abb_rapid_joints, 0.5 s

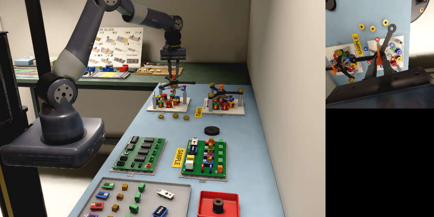R joints -47 41 65 -1 74 132, 424 388 167, 1 -1 -100, -100 -9 -1, 19. Torso joints 512. Base. Camera 570 -952 540, -14 92 -37, 99 14 -3
MoveAbsJ [-47.0,40.8,65.1,-0.5,74.0,132.0], vmax, fine, tool0;
g_MoveTo 18.7;
Set_torso [512.2];
Set_base [0.0,0.0,0.0];

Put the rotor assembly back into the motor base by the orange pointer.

MoveAbsJ [-54.0,44.1,62.1,-0.4,73.7,138.9], vmax, fine, tool0;
g_MoveTo 0.4;
Set_base [0.0,0.1,0.0];
